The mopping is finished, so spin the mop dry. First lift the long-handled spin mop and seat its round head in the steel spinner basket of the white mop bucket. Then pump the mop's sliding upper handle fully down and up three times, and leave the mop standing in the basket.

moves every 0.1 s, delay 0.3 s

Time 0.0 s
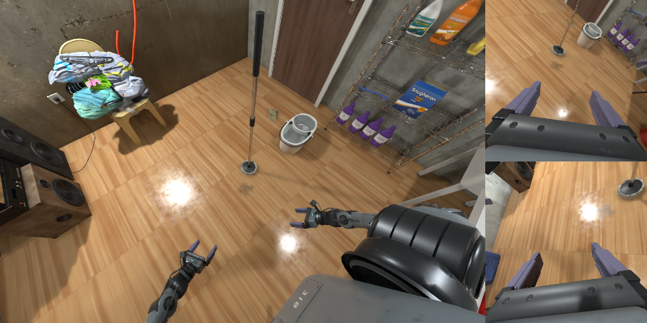C561 R573740292429569515551535579094e635617264 L455734258536558573593475473094e425636156

hold
R500498500 L500498500
R500492500e500492500 L500492500e500492500
R500484500e500484500 L500484500e500483500
R500477500e501478500 L500477500e499478499
R500475500e503475501 L500475500e498477498
R500476500e502476501 L500476500e499478498
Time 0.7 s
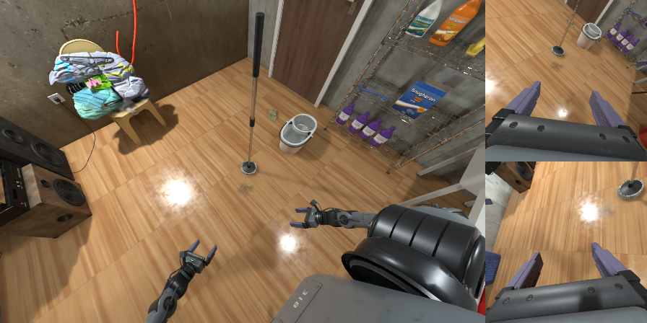C561 R573739292429569515551535579094e635617264 L455734258536558573593475473094e425637156

R500479500e500480500 L500480500e500480500
R500481500e500481500 L500481500e500480500
R500481500e500481500 L500480500e500481500
R500481500e500481500 L500481500e500481500
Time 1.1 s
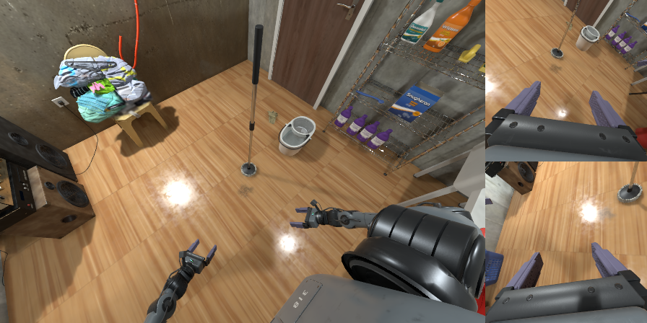C561 R573738292429569515551535579094e636616264 L455732258536558573593475473094e425637155

R500482500e499482500 L500482500e501481501
R500486500e496485499 L500486500e503482503
R500493500e496492499 L500493500e503489504
Re498498499
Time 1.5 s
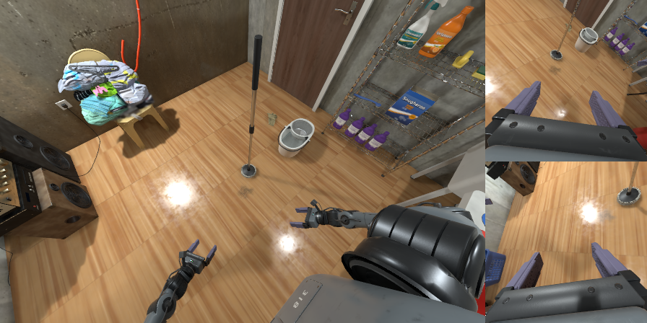C561 R573738292429569515551535579094e636616264 L455732258536558573593475473094e424637155

R500500500
hold
hold
B501498500
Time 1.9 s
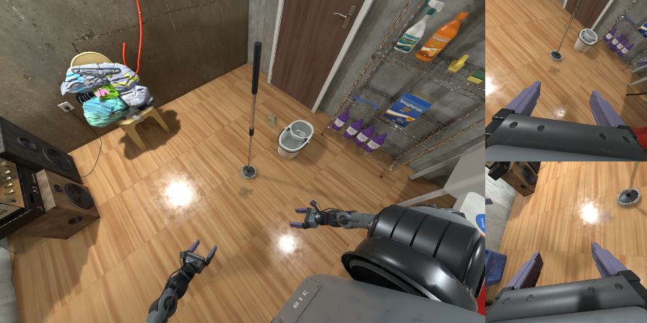C561 R573740292429569515551535579094e635617264 L455735258537558573593475473094e426636157

B506491500
B513479500
B520467500
B526457500
B529452500
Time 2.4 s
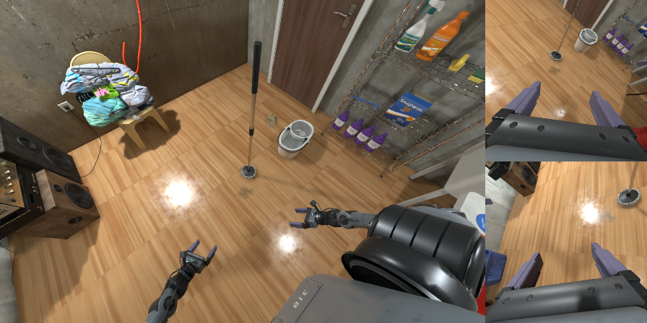C561 R572740291429569515551536578094e635617264 L455734257536558573593475473094e425636157

B531450500
B530451500
B527455500
B523463500
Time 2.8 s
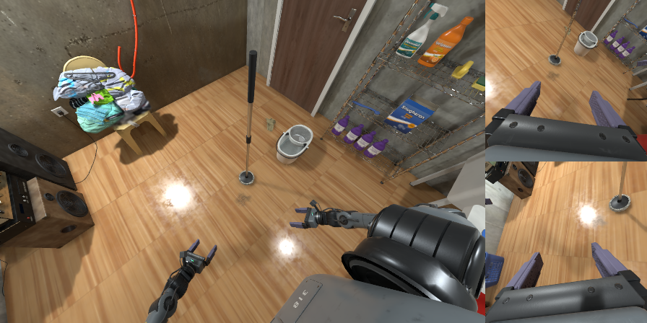C561 R573740292429569515551535579094e635617264 L455734258537558573593475473094e425636156

B517473500
B509485500
hold
hold
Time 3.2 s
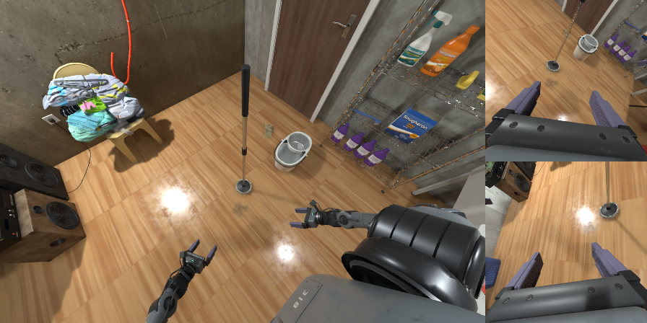C561 R573740293429569515551535579094e635617264 L455734258537558573593475473094e425636156

hold
hold
hold
hold
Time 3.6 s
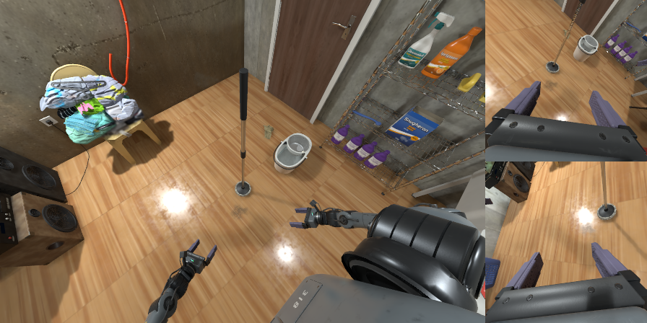C561 R573740292429569515551535579094e635617264 L455734258536558573593475473094e425636157

hold
hold
hold
R497491506
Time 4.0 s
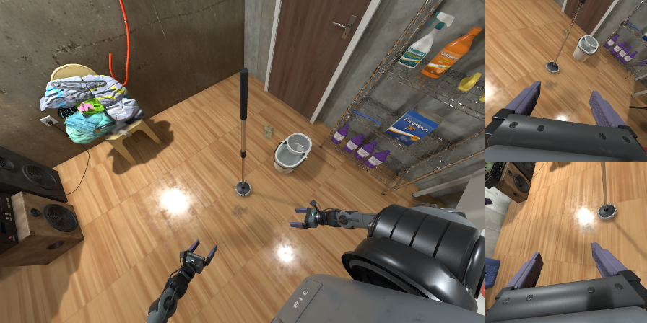C561 R573740292429569515551535579094e635617264 L455734258537558573593475473094e425636156

R492480511501501500500
R488469519502501499500
R486462523503501499500
R484458525503502499500
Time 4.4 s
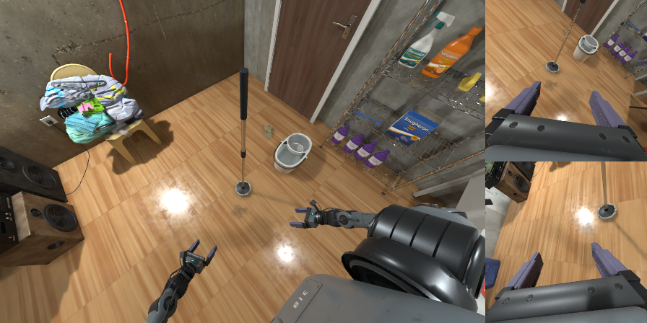C561 R572739293429569515551535579094e635616265 L455734258536558573593475473094e425636156

R484457524503502499500
R484457525503501499500
R485460524503501499500e505472518
R489471517502501500500
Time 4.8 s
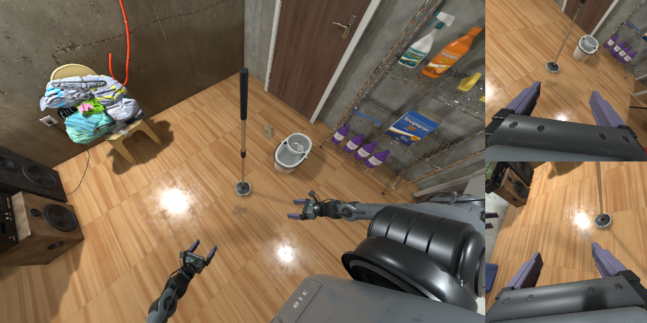C561 R566723302431570519553531579094e641604271 L455734258537558573593475473094e425636156

R494484509
R496490506
R496490506501501500500
R497490506
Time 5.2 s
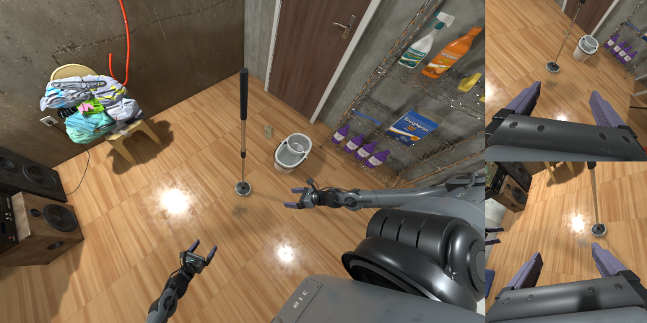C561 R560706312432570523555527579094e643592278 L455734258537558573593475473094e425636156

R496490506501500500500e502496498
R493491507501500500500e507513469
R494489507e508531437
R493478510501501500500e504529439
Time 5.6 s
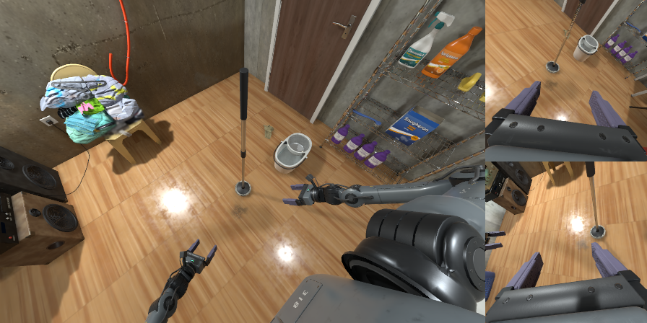C561 R558702314433570524556527578094e643589281 L455734258536558573593475473094e425636156

R490465518502501499500e499519461
R486457526503501499500e496516478
R485456527503501499500e493519486
R484457524503502499500e490523492
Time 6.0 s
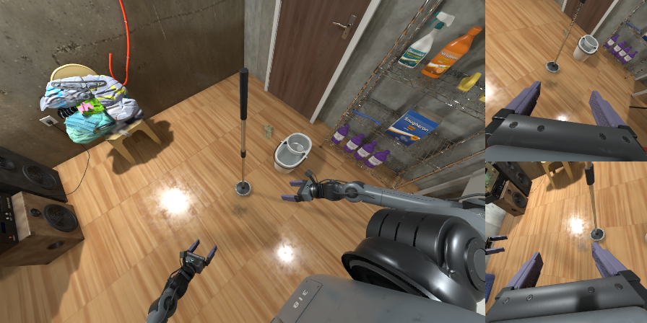C561 R556695318433569526556526578094e645598261 L455734257537558573593475473094e425636157

R484457523503502499500e487525498
R484457524503501499500e487522509
R485458526503501499500e492509523
R485458526502502499500e498496534
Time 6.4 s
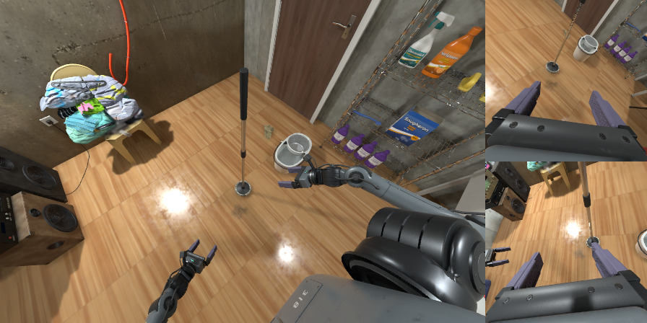C561 R549676329435569530559521578094e642606254 L455734258537558573593475473094e425636156

R485457525502502499500e499490539
R484457524503501499500
R484457524503501499500
R484457525503501499500
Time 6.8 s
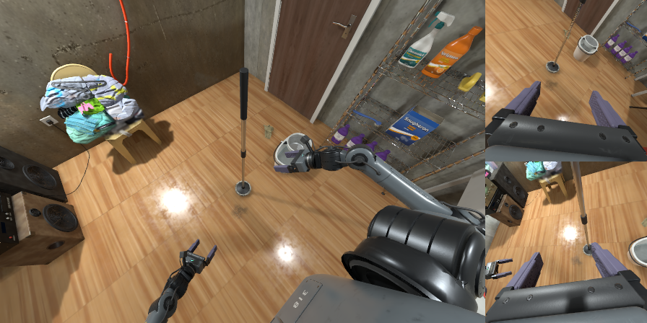C561 R543657340437569535561517577094e639611262 L455734258536558573593475473094e425636156

R484457526503502499500
R484457525503502499500
R484458525503501499500
R484458525503501499500
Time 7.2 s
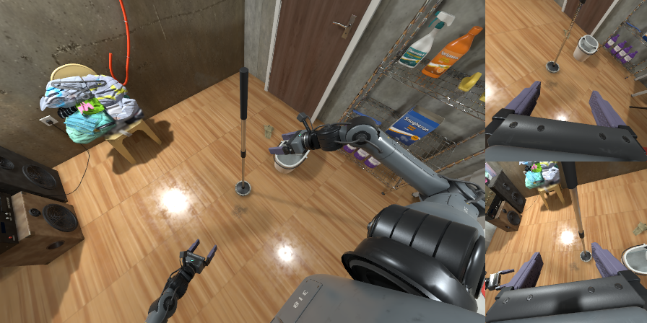C561 R536638351438568539563512577094e637604280 L455734258536558573593475473094e425636156

R484457525503502499500
R484458525503502499500
R483458525503501499500
R483459525503501499500
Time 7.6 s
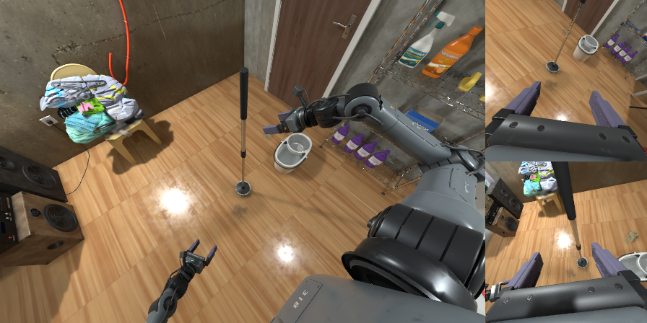C561 R529619362440567544565508576094e633590298 L455734258536558573593475473094e425636156

R482459526503502499500
R483463524502502499500
R485470520502501499500
R487478515502501500500
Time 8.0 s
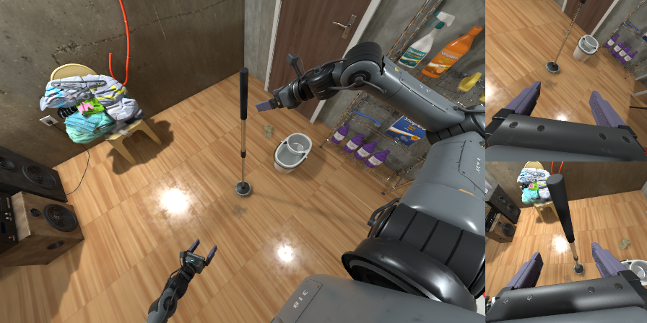C561 R521601373443567548566504575094e627570310 L455734258536558573593475473094e425636156

R490485511
R494492507501500500500
Re497499502
hold
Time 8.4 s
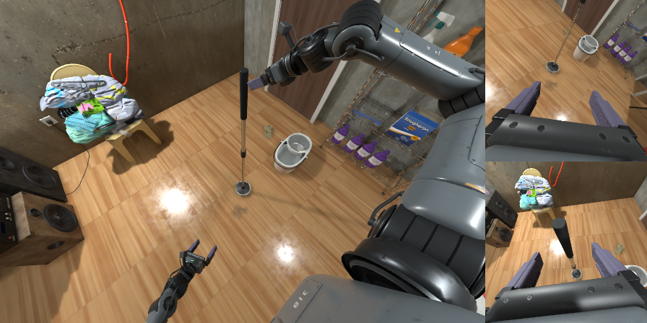C561 R514587382445566551568501573094e619553315 L455734258536558573593475473094e425636156

hold
R491507506
R482515514
R478522519
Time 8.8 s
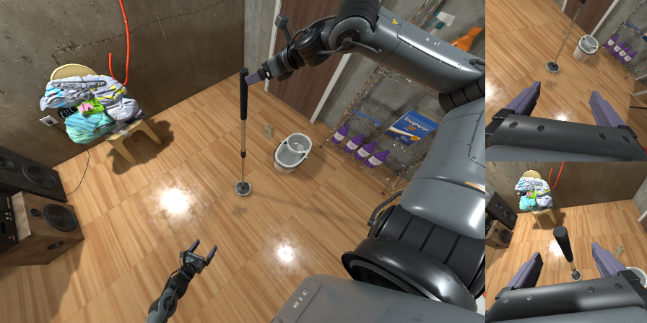C561 R513585384445565552568500573094e617551316 L455734258536558573593475473094e425636156

R476524520
R478523518e475494513
R482520516e479498511
R487515512e484499508
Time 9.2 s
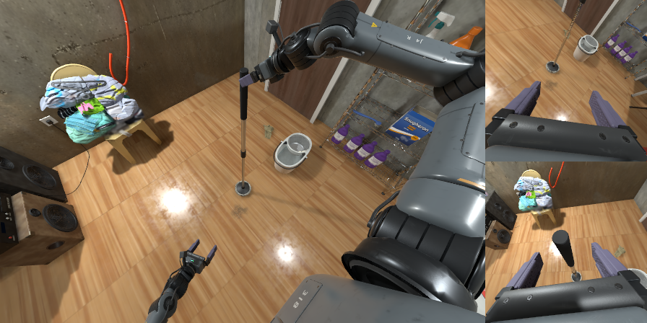C561 R507591389445565552568500573094e611546319 L455734258536558573593475473094e425636156

R492510508
R496505504
hold
hold
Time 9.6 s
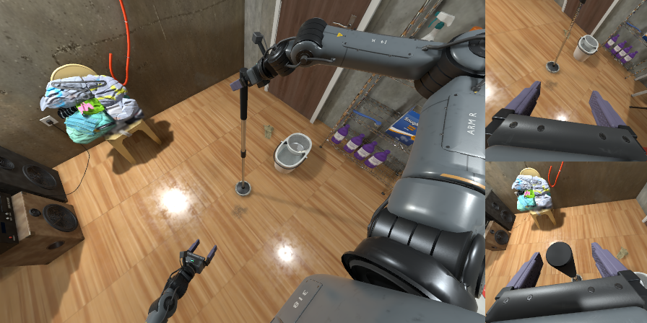C561 R498600396445566551568500573094e602544324 L455734258536558573593475473094e425636156

hold
R500500500500500500460
R500500500500500500460
R500500500500500500460
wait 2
R500500500500500500460
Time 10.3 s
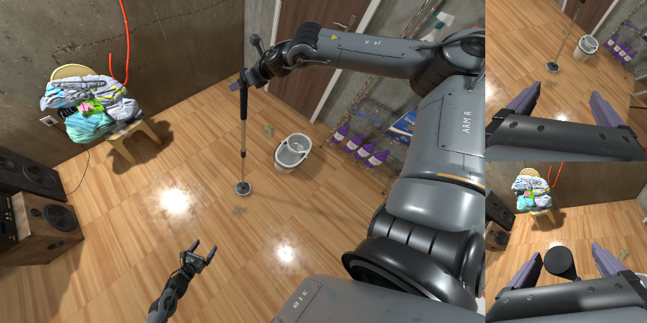C561 R497601397445565552568500573094e600544324 L455734258536558573593475473094e425636156

R500500500500500500460
R500500500500500500460
R500500500500500500462
hold
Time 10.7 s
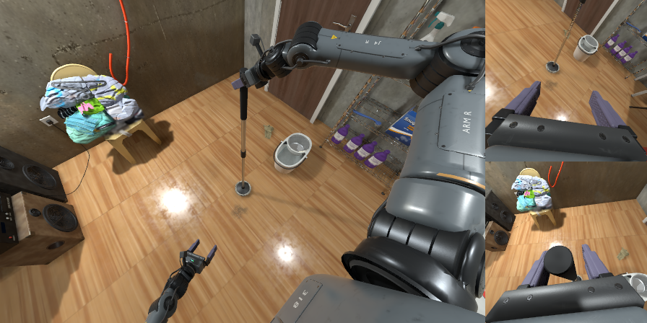C561 R497601397445565552568500573053e600544324 L455734258536558573593475473094e425636156

R501493500
R501481500
R499463501
R498447501
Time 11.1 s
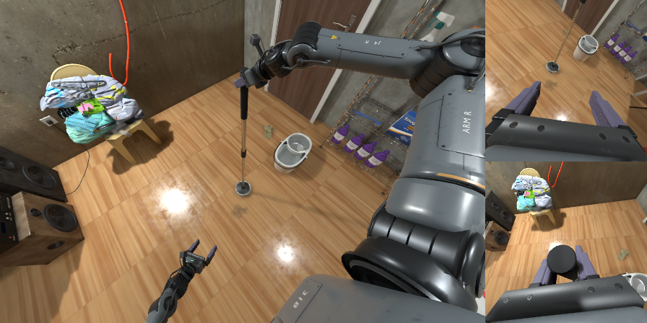C561 R497601397445565552568500573036e600544324 L455734258536558573593475473094e425636156

R499441501
R500442501e497484494
R500444501
R500443501
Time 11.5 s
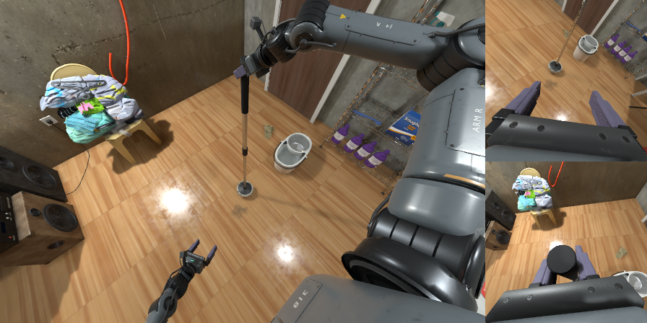C561 R498588397445567550568500573036e599539323 L455734258536558573593475473094e425636156

R499442501
R499443502
R500447501e488481493
R500453501
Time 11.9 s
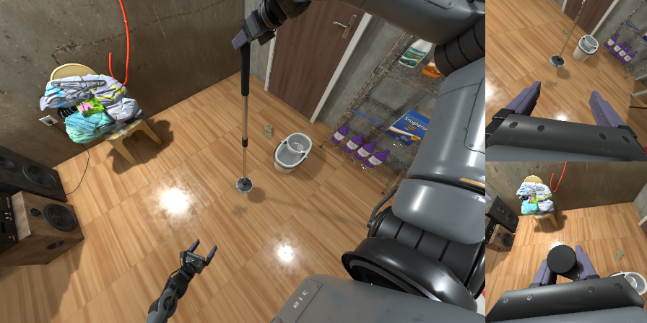C561 R498564396445567550568500573036e596529320 L455734258536558573593475473094e425636156

R500462501
R499471501
R500482501
R500492501
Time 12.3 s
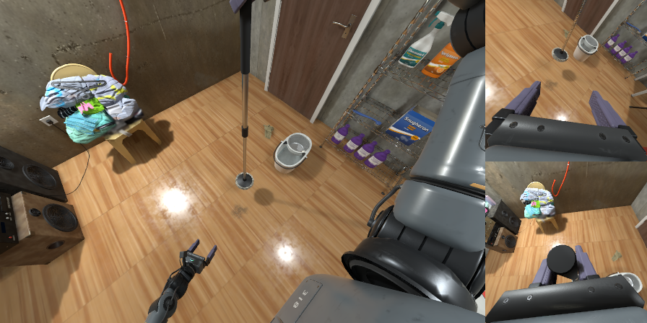C561 R498541396445567550568500573036e589519316 L455734258536558573593475473094e425636156

R500497501
hold
hold
R501499499498500498500 B501499499
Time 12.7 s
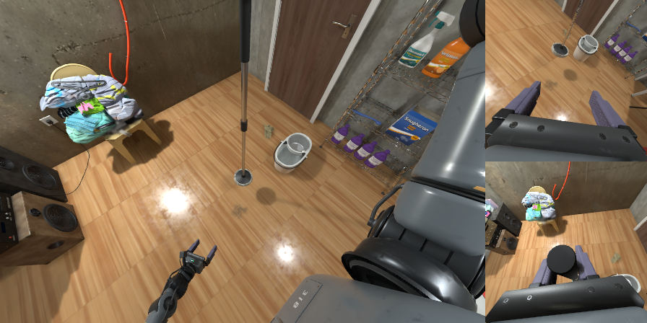C561 R497533397445565552568500573036e587516314 L455734258536558573593475473094e425636156

B505496495
B512491490
B519485485
B524479480
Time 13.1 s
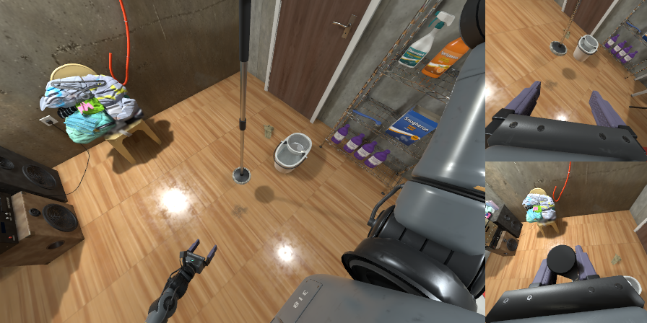C561 R497533397444564552568500573036e588516314 L455734258536558573593475473094e425636157

B529475475
B534471471
B539467467
B543463464
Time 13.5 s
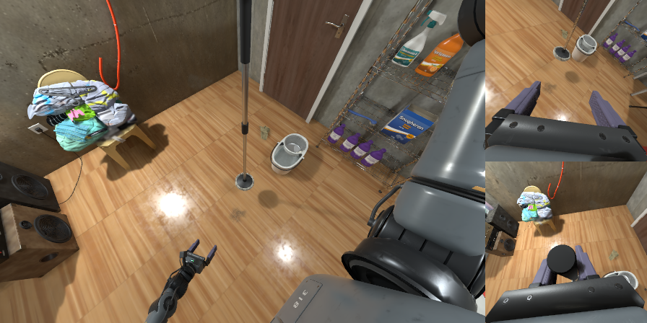C561 R497534396445567550568502573036e586515314 L455734257536558573593475473094e425636157

B546460461
R501499500497500498500 B548458459
B550456457
B552455455
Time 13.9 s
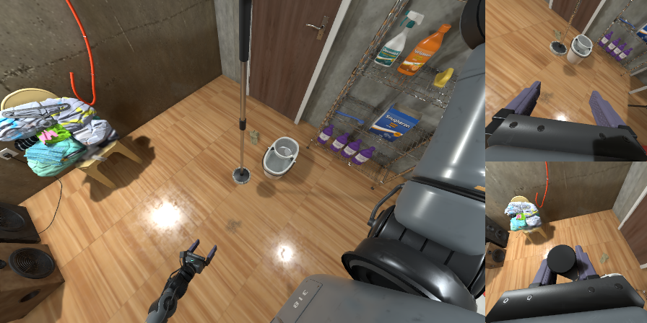C561 R497533397444564553568500573036e588516314 L455734257536558573593475473094e425636156

R500497501502500501500 B553454455
B552454455
R500497501504500502500 B551454455
B550456456
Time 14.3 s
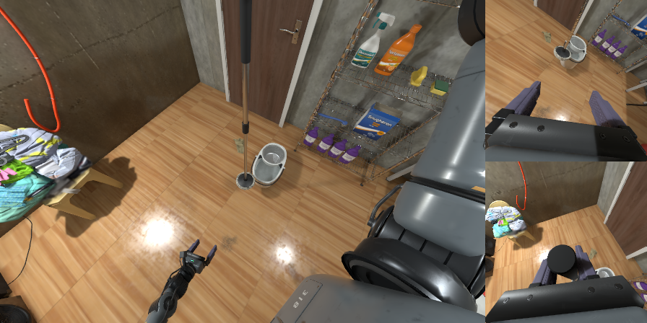C561 R498534397446568550568501573036e585515314 L455734257536558573593475473094e425636156

B549458459
B546460461
R501500499496500498500 B543463464
B538467467
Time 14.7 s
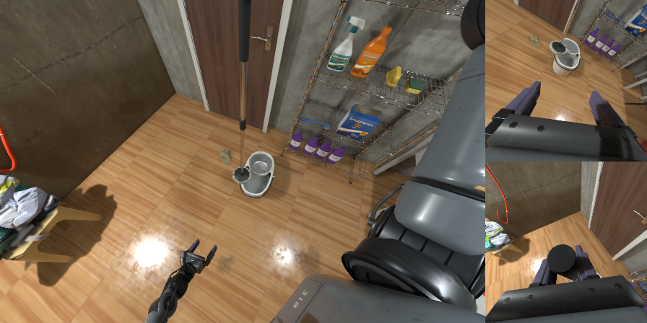C561 R497533397444563553568499573036e589517314 L455734258536558573593475473094e425636156

R500500498497500499500 B534471471
R500499498 B529475475
B524480480
B518485484
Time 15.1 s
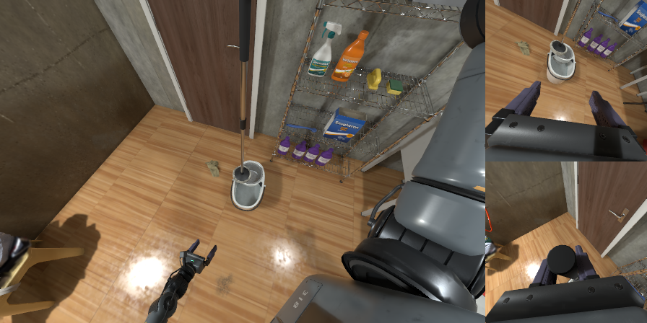C561 R497533397444565552568499573036e588516316 L455734258537558573593475473094e425636160

B512490489
B506495495
hold
R500501498497500499500
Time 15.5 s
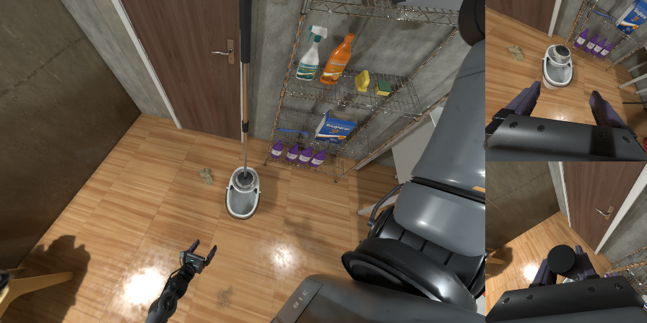C561 R497533397445567551568500573036e586515314 L455734258537558573593475473094e425636156

hold
hold
R501497501
R500496501503500501500
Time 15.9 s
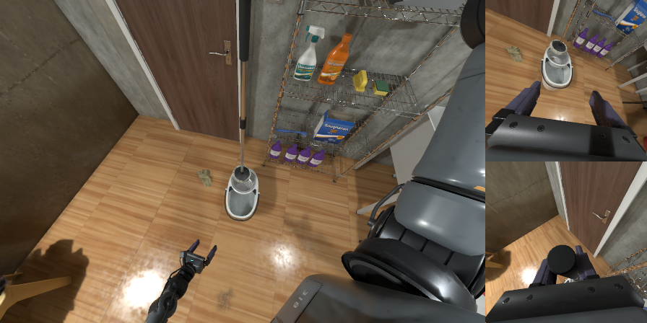C561 R497533397444565552568499573036e588516314 L455734257536558573593475473094e425636157

R500496501
R500497501504500501500
hold
R500498500501500500500
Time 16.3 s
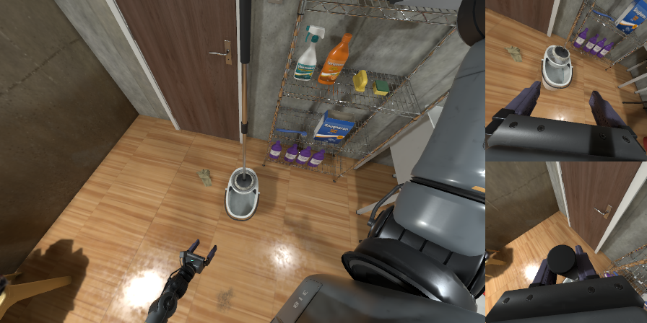C561 R497534397445567550568501573036e586515314 L455734258536558573593475473094e425636156

R501503498498500499500
R504510496496500499500
R505519496
R503525497497500499500
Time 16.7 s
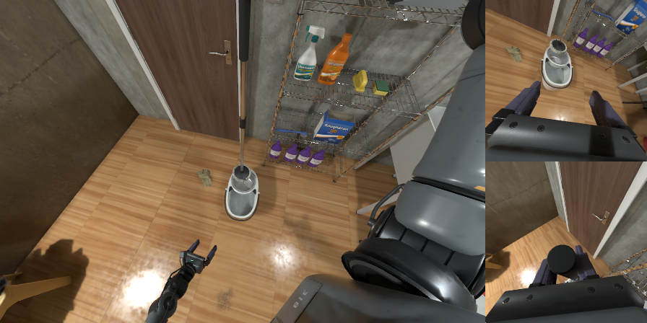C561 R497533397444563554568498573036e589517314 L455734258537558573593475473094e425636156

R501530498
R501534499
R501536500
R502540500e513522508
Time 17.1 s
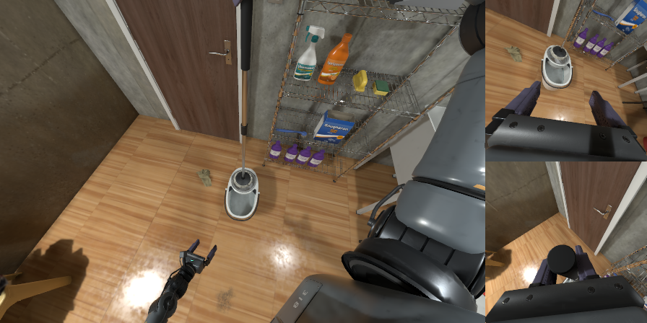C561 R498540396444566551568501573036e592520315 L455734258537558573593475473094e425636156

R502546499e511523508
R501548499e507518506
R501544499e504514505
R501536499e504512504
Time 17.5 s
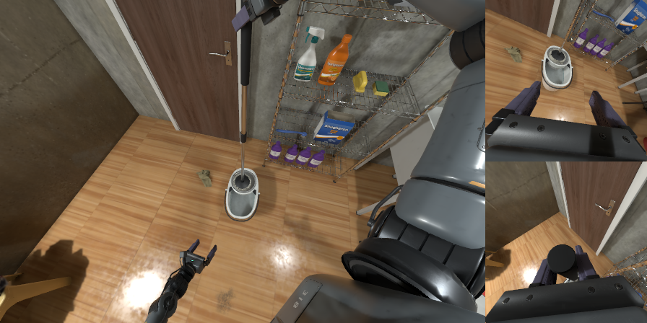C561 R498553395443564551568501573036e598528318 L455734258536558573593475473094e425636156

R500526500e505511503
R501518500e505509502
R501512500e504505500
R502509500
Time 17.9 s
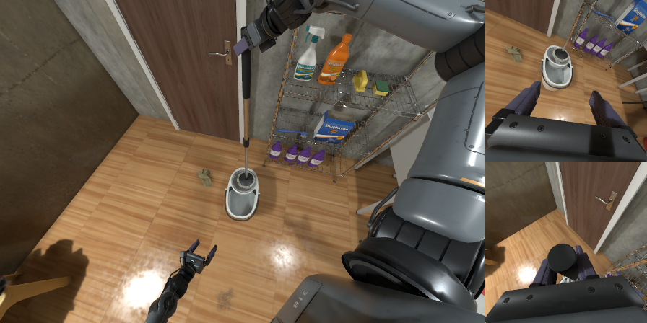C561 R499571395445566552568499573036e600533320 L455734258536558573593475473094e425636156

hold
hold
hold
hold
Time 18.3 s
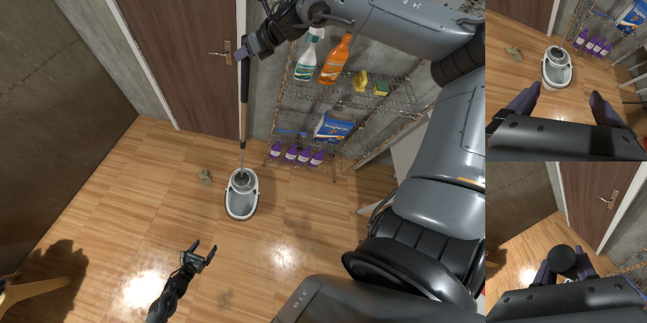C561 R498575395443563552568500573036e602536321 L455734258537558573593475473094e425636156

hold
hold
R501503500
hold
